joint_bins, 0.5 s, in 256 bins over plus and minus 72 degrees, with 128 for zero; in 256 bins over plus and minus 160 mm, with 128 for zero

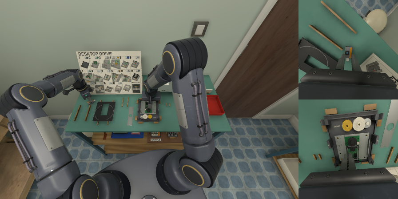R joints -27 47 -25 106 -12 26 34, 480 -145 45, 14 -3 -99, 26 97 0, 2. L joints 10 60 10 61 -33 62 -59, 621 254 39, 0 1 -100, 94 34 0, 19. Torso joints 541. Base. Head -15 54. Camera 44 -18 725, 56 -15 -82, -26 -97 0

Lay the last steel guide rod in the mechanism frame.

129 128 128 128 128 128 128 0 128 128 128 128 128 128 128 45 128 128 128 128 128 128
